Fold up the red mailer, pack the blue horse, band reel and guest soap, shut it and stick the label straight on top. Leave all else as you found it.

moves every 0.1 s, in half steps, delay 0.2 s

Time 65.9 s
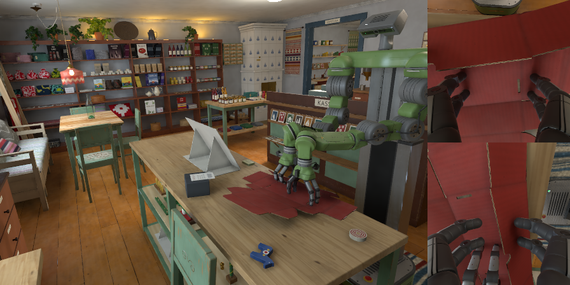C517 R584645551494600496587507550049t518467632i518531631m482539631r482467632e647596605 L594648521499600500549500413111t518563647i518436646m482437646r482563646e674581537

Rm500486499 Li500505501
Ri500501502m500485500 Lt502498500i500505501r500497500
Ri500501501m500485500 Li500505501
R497508502499500503500t500499502i500503504m500486504r500497503 Lt501497500i500506501m500503500r500496500
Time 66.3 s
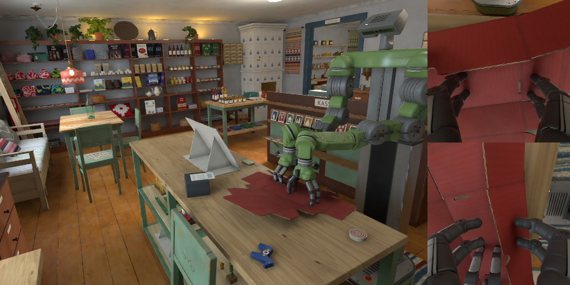C517 R584646551495600496586506550050t518467632i518533632m482537630r482467632e647597605 L595648521499600499549500413110t518563647i518437646m482437647r482563647e674581537

R490488510497482506500t500495508i500508511m500491514r500491511 Lt500492500i500510500m500508500r500492500
R490468519493466513500t500488514i500509513m500494518r500490513 Lt500488500i500514500m500512500r500486500
R518468524491472517500t500484511i500516510m500506516r500484510 Li500514501m500513501r500486501
R555478524489488518500t500482506i500517505m500516510r500483505 Lt500489501i500515501m500514501r500485501
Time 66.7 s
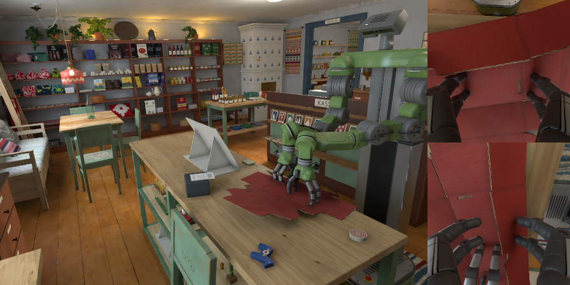C517 R583643552493600494581509558059t518463638i518539639m482535640r482461639e647597606 L595648520499600500549500413108t519562646i518438646m482438646r482562646e674581537

R581480521489498513500t500482502i500519502m500524504r500481502 Lt500491501i500515499m500514501r500485499
R588478517492500509500t500483500i500517500m500524498r500483500 Lt500492501i500515498m500514500r500485497
R560486510m500517495r500489500 L511520503t500492500i500507501m500513496r500493501
Rm500510495 L512514500t500490501i500504498m500512497r500496498
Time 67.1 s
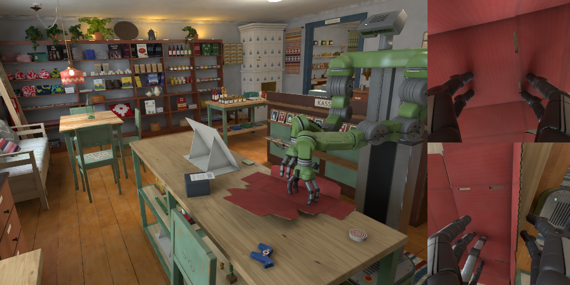C517 R596636557482597484574524563108t518438647i518562647m482558652r482438647e662602618 L594648521499600500549500413084t519555646i518455645m482447646r482545645e674581537

R504504500500500500500t500498500m500505496 L513476490t500489499m500507499
L514436480t500491497i500502499m500502500r500499499
L513416465505494509500t500489500i500521496m500521496r500480496
R510502501 L514426455510488517500t500474497i500538488m500539487r500463488
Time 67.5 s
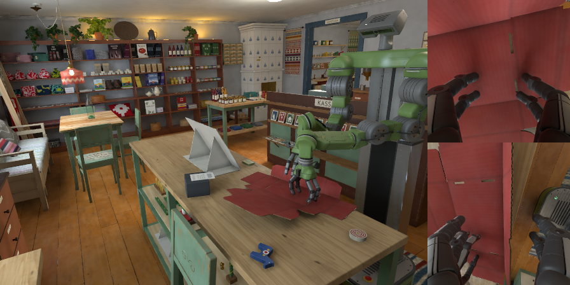C517 R598636557482597484574524563119t518433647i518567647m482567647r482432647e664603619 L595642518500600500549500413069t518544645i518458643m482458644r482541643e675579536

R528526489497500504500 L511444446515482531500t500499499i500498500m500498500r500503500
R545552474495500507500 L504456438520478539500t500506497
R547564474495500507500 L502470435523474545500t500514499i500476505r500524505
R537560479494500506500 L499480436522472547500
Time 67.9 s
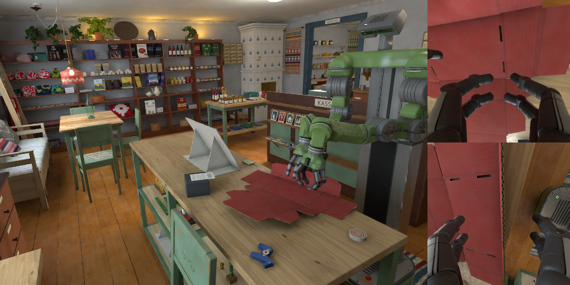C517 R602639555480596483573526563119t518432647i518567647m482568647r482432647e666604620 L596630509483598507556516419038t518531644i518477640m482477640r482523640e681577532

R522554490 L496494440521472546500
R511550499 L493502439523474545500
R504546503 L491508439524474546500
R503538501 L486512439522472547500
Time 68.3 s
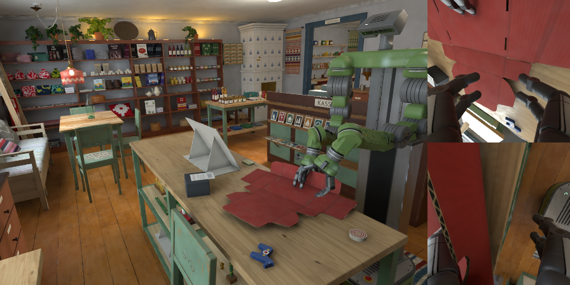C517 R608651551477595480573531562119t518432647i518567647m482568647r482432647e671609624 L593626495450585516560548436065t518541643i518460643m482460643r482541643e692583527

R504526503501500502500 L483518441520472544500
L480528445518476540500
Rt500503501r500504501 L479544454511484528500
Rt500505501 L481556470506492515500
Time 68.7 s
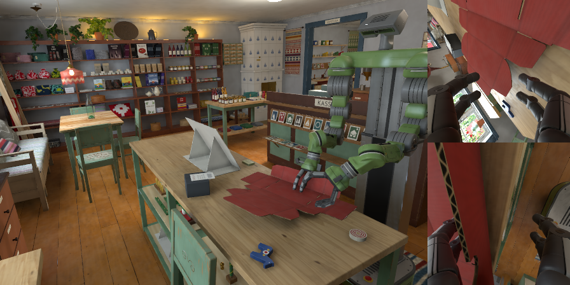C517 R608655551474594478572534561122t519429646i518567647m482568647r482429646e672611626 L589627482423561516550575457066t518541643i518459643m482460643r482541643e699592524

Rr500505501 L488540486503496505500
Rt500505502r500505502 L497518499
Rt500505502r500505502
Rt500506502r500506502
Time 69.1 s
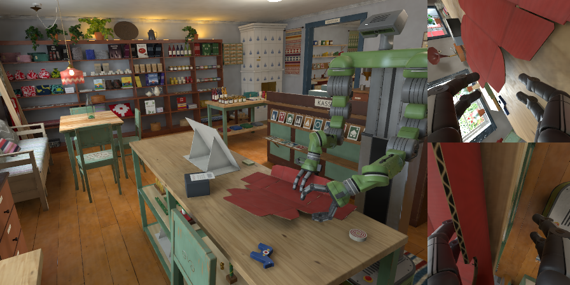C517 R607655550474594478572535561121t519431646i518567647m482568647r482431645e673611626 L585635475416552514545582463066t518541643i518459643m482460643r482541643e698596521

Rr500506502
Rt499507502r500507503
L499502503
Rt499507502r500507503 L497502504
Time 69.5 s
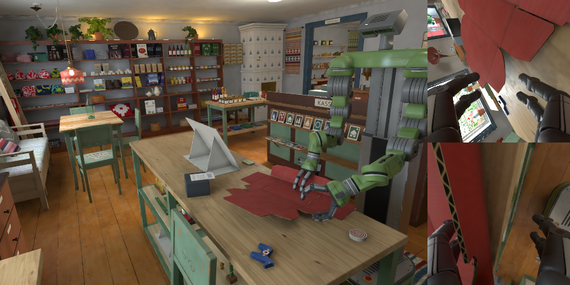C517 R607655550473594478571535561120t519431646i518567647m482568647r482431646e673611626 L585635476416553514545581463066t518541643i518459643m482460643r482541643e698597521

hold
Rt500507502r500508502
hold
Rt500508502r500508502
Rr500508502 L486508512
L458520531
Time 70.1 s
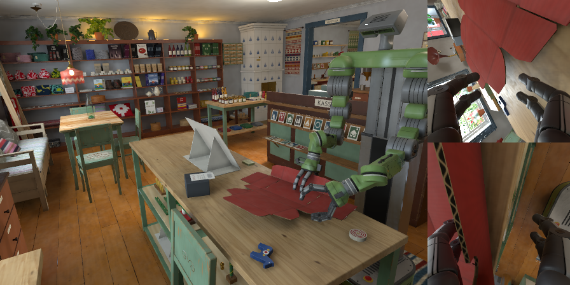C517 R607655550473594477571535561120t518431646i518567647m482568647r482431646e673611626 L585635476416553514545581463066t518541643i518459643m482460643r482541643e697597521

L441526542499498498500
Rt500508503r500508503 L443524541
L467504535494508506500
Rr500508503 L498480529485522518500
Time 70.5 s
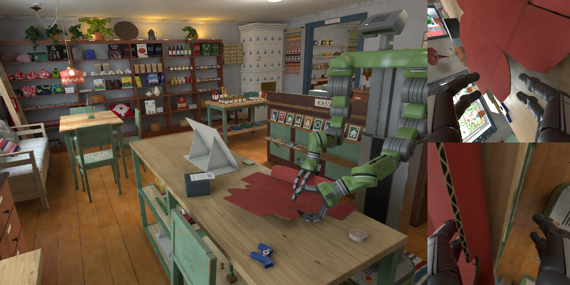C517 R607655550473594477572535561119t518432646i518567647m482568647r482432646e673611626 L575639482416553513546581463066t518541643i518459643m482460643r482541643e691596522

L521470525477532524500
L527476524475534528500
Rr500509502 L527486524473532529500
Rt499508502 L525492525471530530500
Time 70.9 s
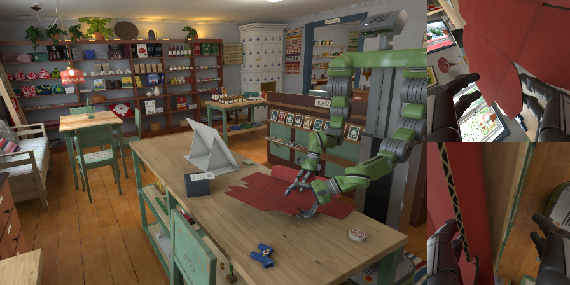C517 R607655550473594477571535561119t519432647i518567647m482568647r482432647e673611626 L575635488413545521528580447066t518541643i518459643m482460643r482542643e694600522

L526492526468530529500r500498500
Rt499508501 L529492527467528528500
L532494528466528526500
Rt500508501 L533496530465530524500r500496500
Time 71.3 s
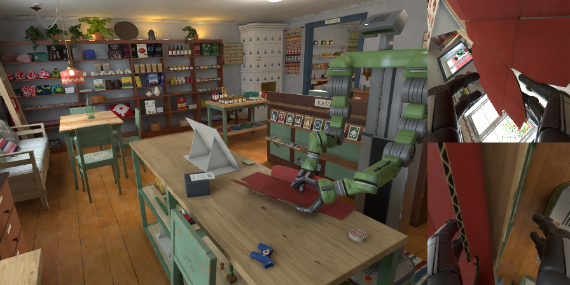C517 R607655550473594477571535561119t518432647i518567647m482568647r482433647e673611626 L579633492411533531501571429066t518541643i518459643m482460643r482543643e697604523

L534498531464532522500
L533500534465534520500
Rt500507502r500508502 L533502534467534519500r500495499
L532502532467534519500r500494499
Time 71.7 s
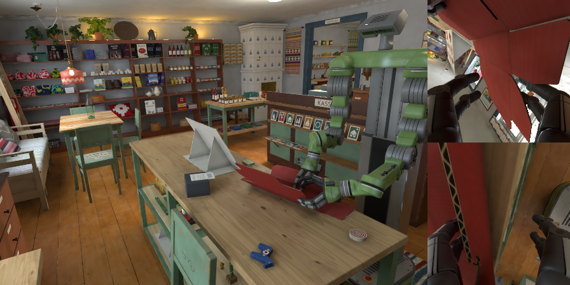C517 R607655550473594477571535561118t518433646i518567647m482568647r482433647e673611626 L586631499414526544470545416066t518541643i518459643m482460643r482544643e700607524

L531506531466534517500r500493499
Rt500506502 L530508529465534515500t500499499
Rr500507502 L528512525464534513500r500493499
L527516524464534513500t500499500r500492500
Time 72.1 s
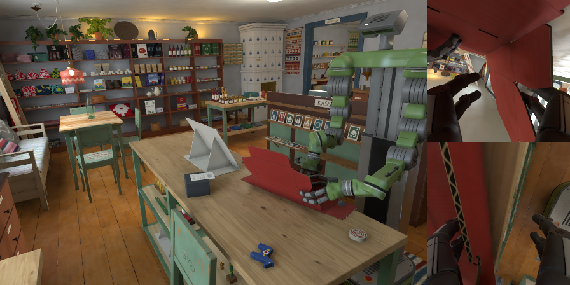C517 R607655550473594477571535561118t518433647i518567647m482568647r482433647e673611626 L593632505424529558445518418066t518542643i518459643m482460643r482543642e700608523

L526516522465536511500
L524512519464538506500
L520508516465538503500
Rr500506502 L519508517466538501500r500494500
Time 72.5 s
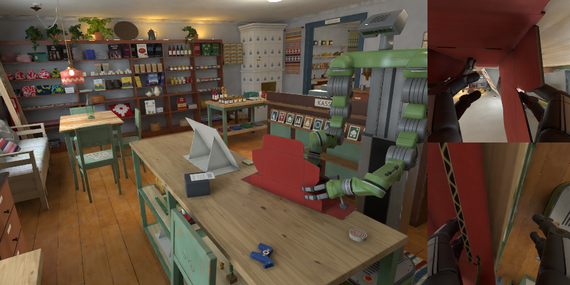C517 R607655550473594477571535561118t519433647i518567647m482568647r482433647e673611626 L598634509434537566428495431065t518541643i518459643m482460643r482541642e699607522

Rt500506502 L520512519465536499500
L519516521460532498500r500495500
Rt499505502 L518518524458526498500r500496500
L518522529454522500500r500497500
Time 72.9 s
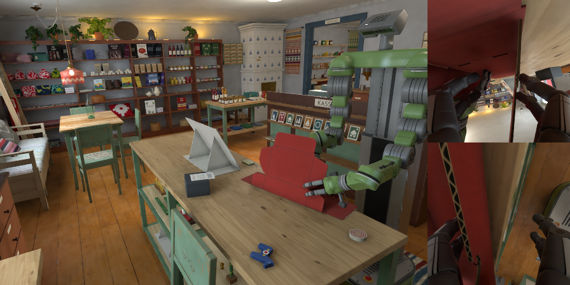C517 R607655550473594477571535561118t519433647i518567647m482568647r482433647e673611626 L603637513454556569411477460065t518541643i518459643m482460643r482539642e694604521

L514520524463516503500r500498500
hold
Rt500506501 L501504506496502500500r500499500
Lm500499500r500499500
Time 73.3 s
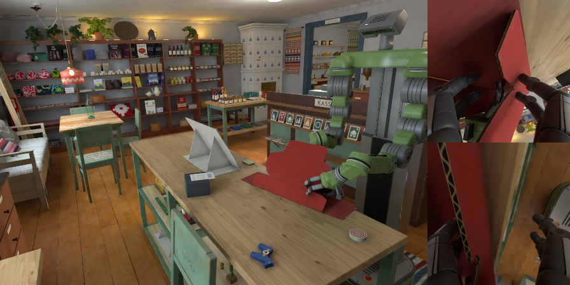C517 R608655550473594477571535561119t518432647i518567647m482568647r482433647e673611626 L606641516462573557407468479065t518541643i518459643m482460643r482538642e696606526

L499502507499498498500r500499500
Lm500499499r500500501
Lr500501500
Rr500506502 L498498501510496497500
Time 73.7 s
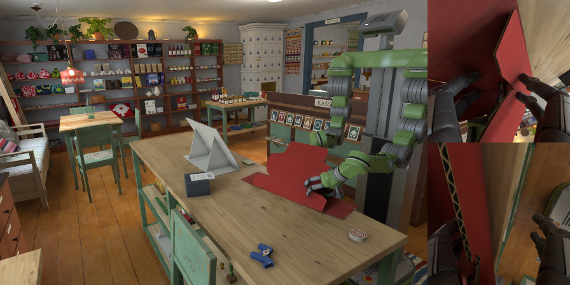C517 R607655550473594477571535561118t518433647i518567647m482568647r482433647e673611626 L607641516462574556407467481066t518541643i518459643m482459643r482539642e696606526

L495490491527488494500
L490484483538482495500t500500499
L489482481540478498500
L487484482538472502500
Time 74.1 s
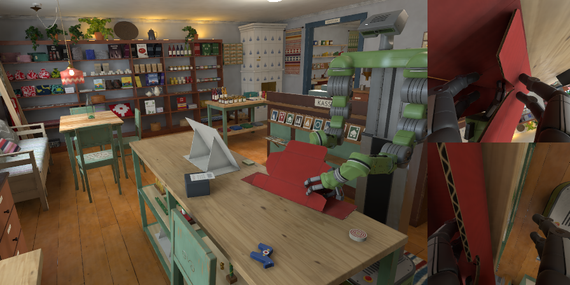C517 R607655550473594477571535561119t518433646i518567647m482568647r482433647e673611626 L606640516461567563408472472066t518541643i518459643m482459642r482541643e694604523

Rt500505502 L487488485536468503500t500499500
L486492487534466499500r500499500
L485496490533464497500
L483496491532464496500
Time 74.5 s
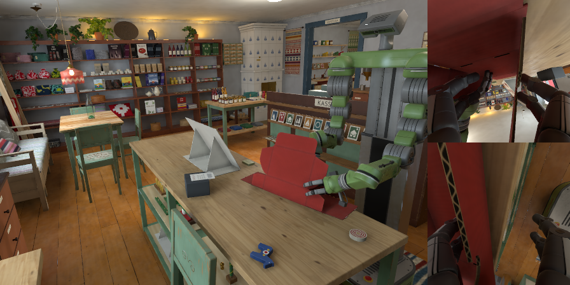C517 R607655550473594477571535561119t518433646i518567647m482568647r482433647e673611626 L602636512449551570415481451066t518541642i518459643m482459642r482541642e696605521

L482494489531466494500
R504508507 L482490485532468491500
R506486510 L481490483533468489500
R498476529507500492500 L482490480531470490500
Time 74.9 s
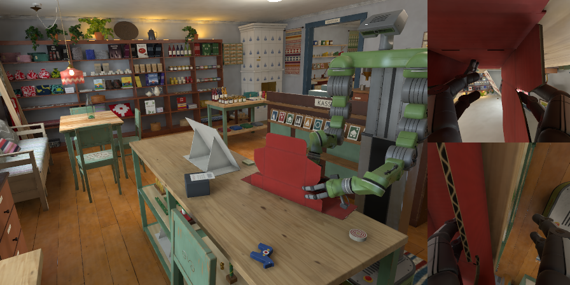C517 R608655550473594477571535561119t518432647i518567647m482568647r482432647e673611626 L598634509433537565430498429066t518541642i518459643m482459642r482541643e699607523

R483480560507498492500r500503500e478492481 L487492477526474490500r500500501e485486486
R471490587507498492500t500497499r500497499e483494498 L514494467518482492500r500501500e481486483
R464498603508498491500t500496498r500495498e483496494 L552500450510490497500m500500501r500501500e499490470
R468500594508498491500t500496498r500495499 L574502440r500500499
